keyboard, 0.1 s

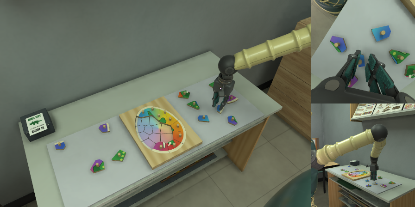R 296 874 838, 0 100 -1, -80 0 60, 24. Camera 944, -1 72 69, 100 2 0

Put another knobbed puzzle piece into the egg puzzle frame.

> d5 f4 w3 e1
